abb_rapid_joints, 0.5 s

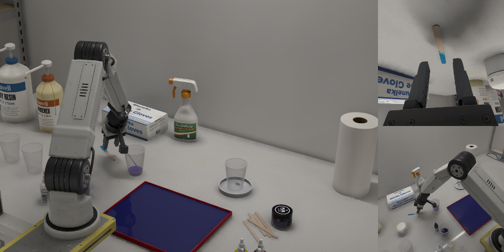R joints -22 43 98 43 24 103, 588 255 52, 20 39 -90, -88 47 0, 30. Camera -836 -909 1035, 76 46 -45, 52 -85 1
MoveAbsJ [-22.4,43.3,97.8,43.1,24.3,102.9], vmax, fine, tool0;
g_MoveTo 29.6;

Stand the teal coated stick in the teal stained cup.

MoveAbsJ [-26.0,49.0,87.5,8.0,37.0,137.8], vmax, fine, tool0;
